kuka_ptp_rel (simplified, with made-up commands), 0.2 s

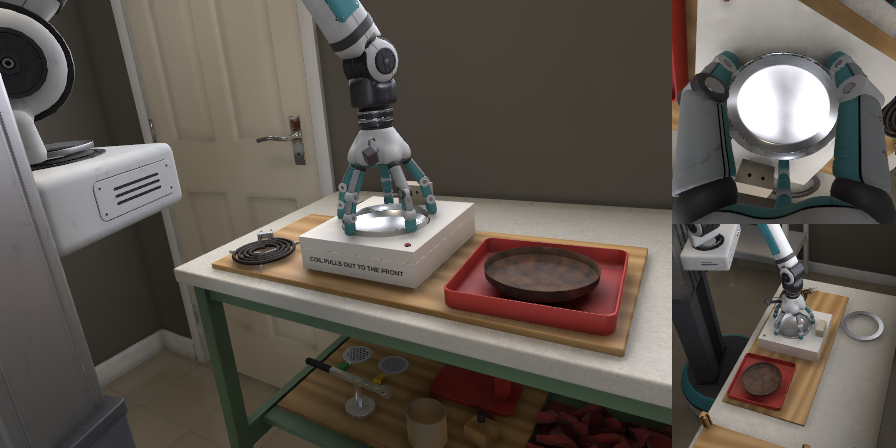R joints 37 34 112 -2 35 -80, 444 -297 955, -2 -1 -100, 72 70 -2, 152, tips 0 -85 148, 80 -26 149, 49 68 149, -49 67 148, -80 -27 148. Torso joints 782. Base. Camera -338 -517 1211, 88 35 -31, 33 -94 -12

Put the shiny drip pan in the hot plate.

PTP_REL {A1 -0.06, A2 -0.05, A3 0.05, A4 0.00, A5 0.00, A6 0.06}
GRIP(151.1)
SET_index({index_x -1.8, index_y 1.1, index_z -0.1})
SET_middle({middle_x -1.1, middle_y -0.9, middle_z -0.2})
SET_little({little_x 0.8, little_y 1.2, little_z -0.2})
